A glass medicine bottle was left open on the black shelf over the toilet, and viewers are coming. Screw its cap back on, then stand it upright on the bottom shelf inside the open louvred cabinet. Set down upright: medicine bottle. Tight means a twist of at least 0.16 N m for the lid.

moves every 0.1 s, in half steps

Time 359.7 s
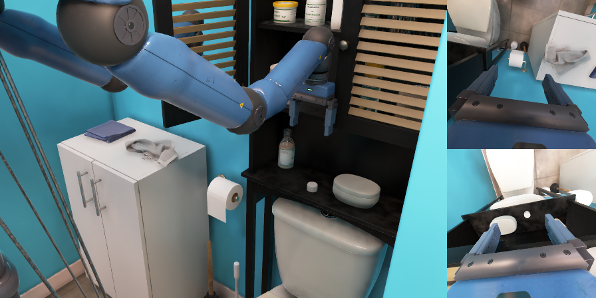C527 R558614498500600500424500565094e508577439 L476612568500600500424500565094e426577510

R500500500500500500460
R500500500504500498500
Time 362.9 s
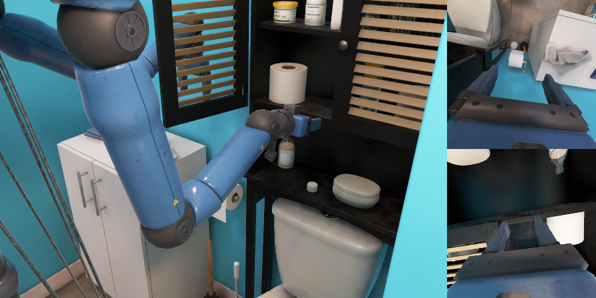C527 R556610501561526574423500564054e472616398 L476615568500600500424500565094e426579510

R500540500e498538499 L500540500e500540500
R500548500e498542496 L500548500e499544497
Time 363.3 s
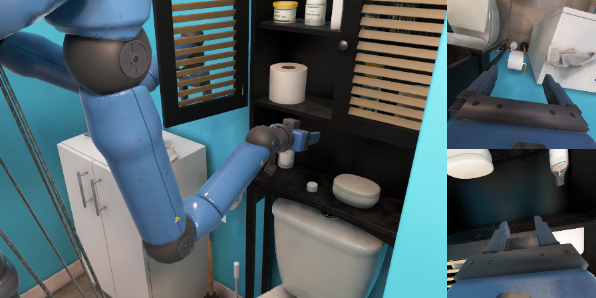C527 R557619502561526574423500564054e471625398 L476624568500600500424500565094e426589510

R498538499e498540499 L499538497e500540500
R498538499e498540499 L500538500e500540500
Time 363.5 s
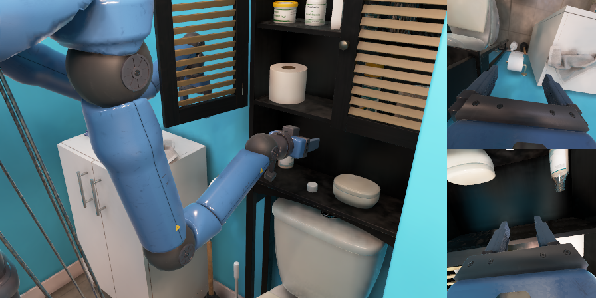C527 R557625501561526574423500564054e471629398 L476630568500600500424500565094e426593509

R500540500e500540500 L500538500e500540500
R500536500e500540500 L500536500e500540500
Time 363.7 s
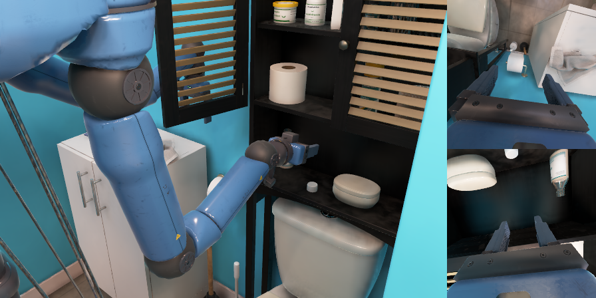C527 R556630501561526574423500564054e471634398 L476635568500600500424500565094e426598509

R500536500e500540500 L500538500e500540500
R500540500e498540499 L500540500e500540500
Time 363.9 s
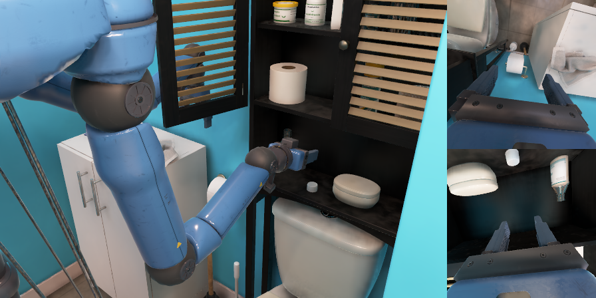C527 R557634502561526574423500564054e471638398 L476639568500600500424500565094e426602509

R500538500e500540500 L498538499e500540500
R500536500e500540500 L498536499e500540500
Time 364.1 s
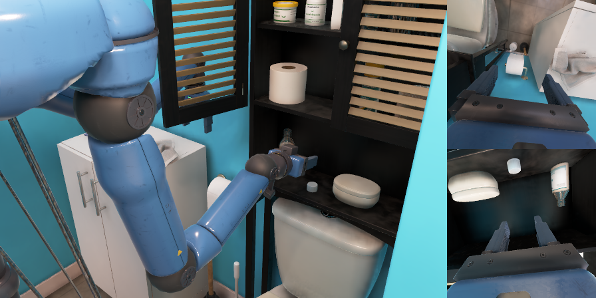C527 R557639502561526574423500564054e471643398 L476644568500600500424500565094e426607509

R500536500e500540500 L500538500e500540500
R498540499e499540497 L500540500e500540500
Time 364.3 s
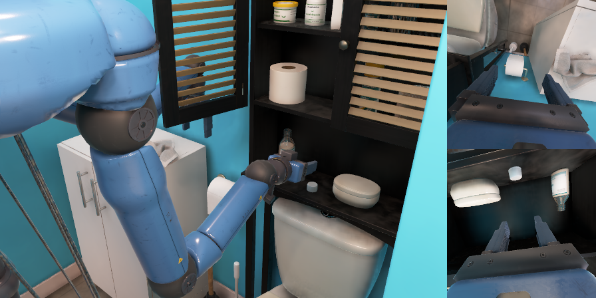C527 R557643502561526574423500564054e472647398 L476648568500600500424500565094e426611509

R498540499e499540497 L500540500e500540500
R500538500e500540500 L500538500e500540500
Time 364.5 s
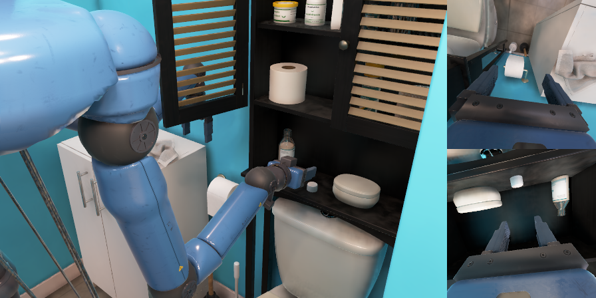C527 R556648502561526574423500564054e471652398 L476653568500600500424500565094e426616509

R501538498e500540500 L500538500e500540500
R501538498e500540500 L500538500e500540500
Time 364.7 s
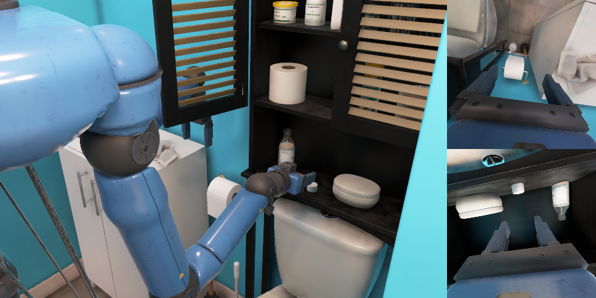C527 R556651502561526574423500564054e471656398 L476656568500600500424500565094e426620510

R500534500e500540500 L498532499e502540501
R500522500e502536501 L498522499e502532501
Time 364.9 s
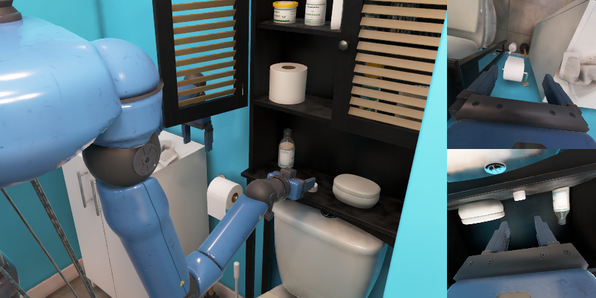C527 R557655501561526574423500564054e472661398 L476660568500600500424500565094e426625510

R500510500e500520500 L500510500e502518501
hold
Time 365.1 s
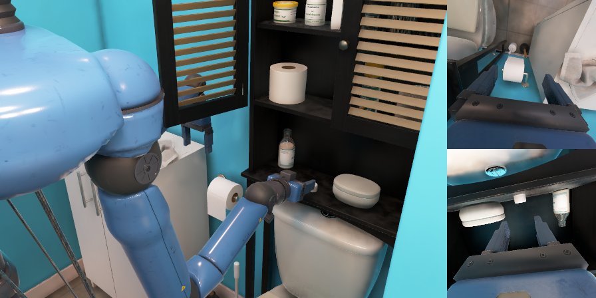C527 R557657501561526574423500564054e472663398 L476662568500600500424500565094e426627510

R498500499
hold
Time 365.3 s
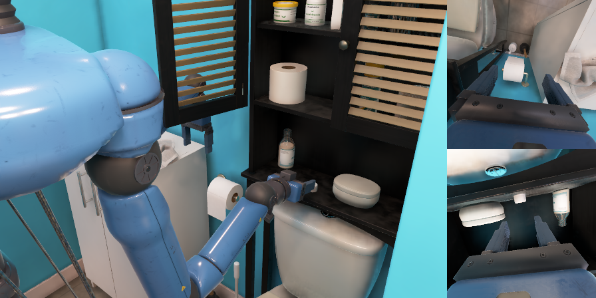C527 R557657502561526574423500564054e472663398 L476662568500600500424500565094e426627510

hold
L500502500
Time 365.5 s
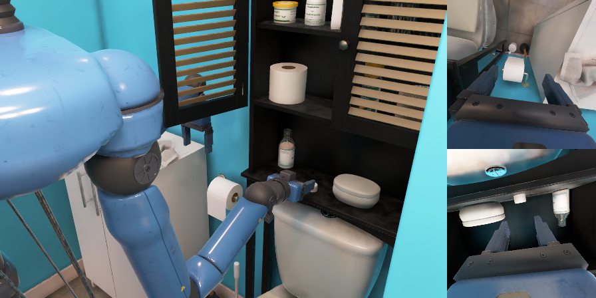C527 R556657501561526574423500564054e472663398 L476662568500600500424500565094e426627510

R502504504501500498500
R507508511
